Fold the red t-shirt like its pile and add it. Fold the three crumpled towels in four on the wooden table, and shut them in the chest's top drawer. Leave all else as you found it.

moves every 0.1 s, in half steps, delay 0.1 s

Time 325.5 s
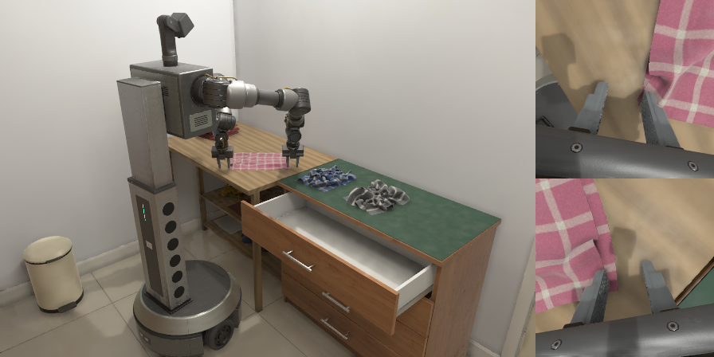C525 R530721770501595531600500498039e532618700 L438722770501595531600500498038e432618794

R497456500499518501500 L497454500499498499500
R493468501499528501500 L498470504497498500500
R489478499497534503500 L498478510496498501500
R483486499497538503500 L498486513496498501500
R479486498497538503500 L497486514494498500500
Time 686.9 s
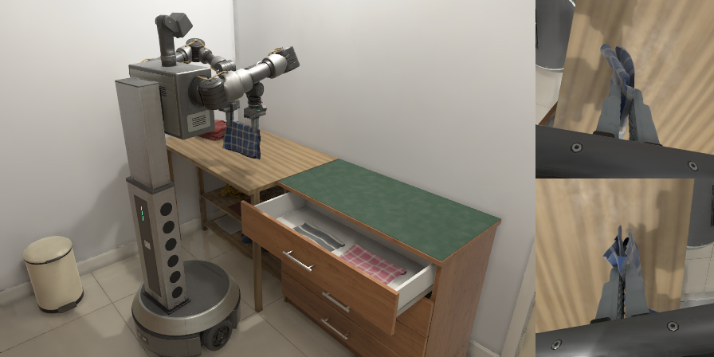C525 R481670757500600500431499427004e518576716 L447670790500600500569500572010e403577825

B500500495
B500500490
B500500483
B500500478
B500500472
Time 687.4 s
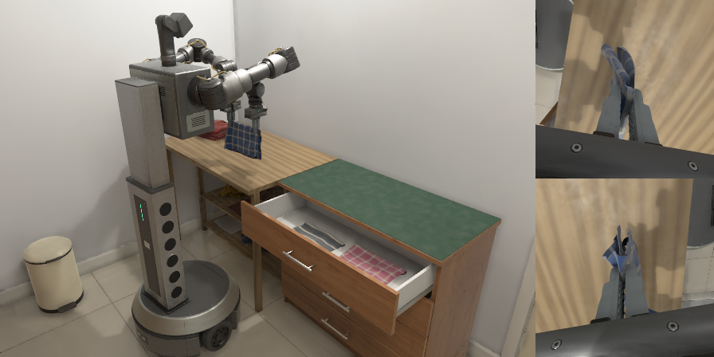C525 R483670755500600500429499429004e519576713 L449670788500600500571500570010e407577824

L501500499 B500500468
B500500462
B500500458
R500498497 L501498498 B500500453
B500500449
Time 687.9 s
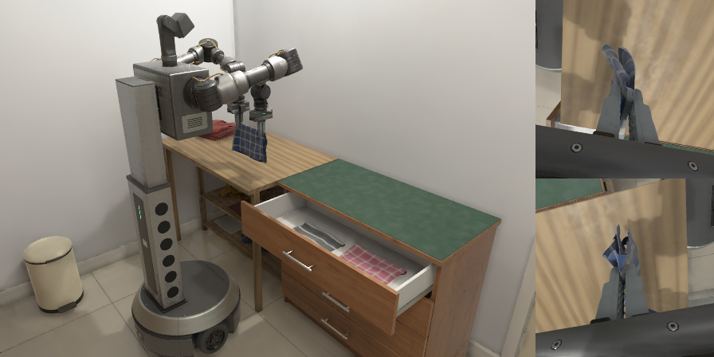C525 R490670742500600500421499438004e520576696 L461670780500600500579500561010e423577821

R501500498500502500500 B500500443
R501500498 B500500439
B500500434
B500500431
B500500428
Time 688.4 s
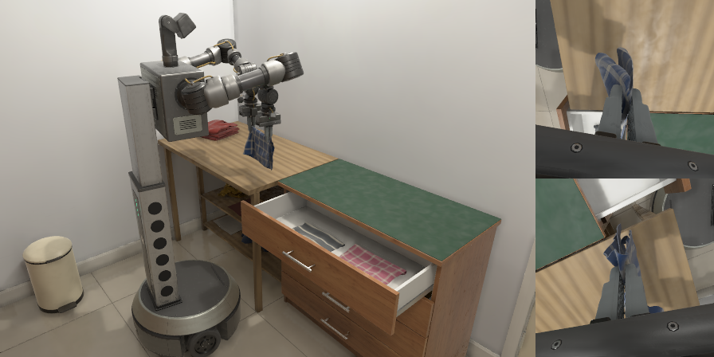C525 R499670719499600500410499457004e519575668 L478670762500600500590500543008e449577810

B500500424
R499500497 B500500421
L499500498 B500500419
B500500417
B500500415
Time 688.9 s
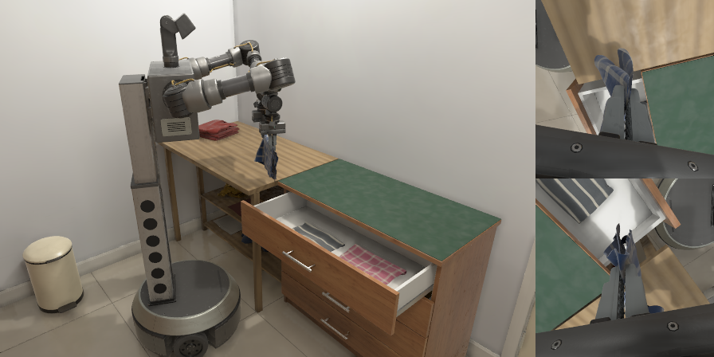C525 R502670687499600500401499483004e507576632 L494670734500600500599500517004e479577788

B500500412
B500500411
B500500412
B500500411
B500500410
